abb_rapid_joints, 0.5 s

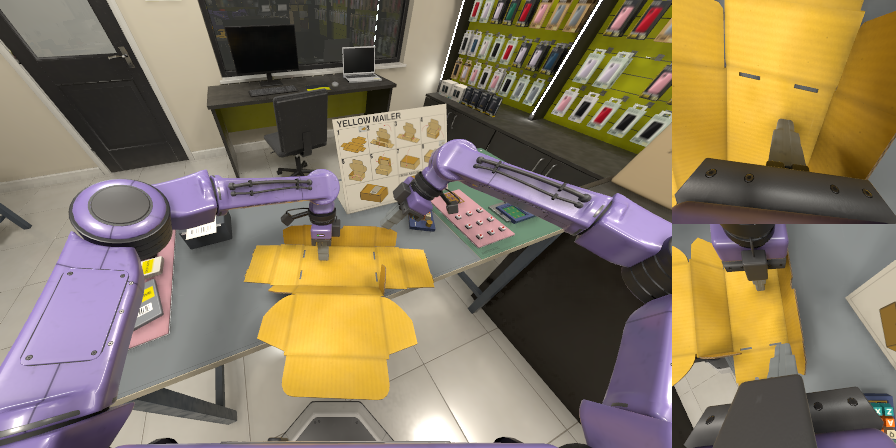R joints 108 48 76 92 -32 -82 -27, 542 -135 111, 1 50 -87, 100 -2 -1, 0. L joints 110 12 59 77 -26 -93 -12, 508 34 15, -20 0 -98, 98 -4 -20, 0. Torso joints 675. Base. Head 0 46. Camera 128 0 532, 70 0 -72, 0 -100 0
T_ROB_R: MoveAbsJ [108.0,48.4,76.0,92.4,-31.7,-81.9,-27.1], vmax, fine, tool0;
T_ROB_R: g_MoveTo 0.0;
T_ROB_L: MoveAbsJ [110.2,11.9,59.5,77.1,-26.0,-93.0,-11.6], vmax, fine, tool0;
T_ROB_L: g_MoveTo 0.0;
Set_torso [674.9];
Set_base [0.0,0.0,0.0];
Set_head [-0.1,45.9];

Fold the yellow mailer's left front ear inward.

T_ROB_R: MoveAbsJ [98.8,45.2,74.0,81.4,-34.2,-76.9,-39.8], vmax, fine, tool0;
T_ROB_R: g_MoveTo 0.4;
T_ROB_L: MoveAbsJ [109.3,11.6,59.2,76.8,-26.3,-92.6,-12.0], vmax, fine, tool0;
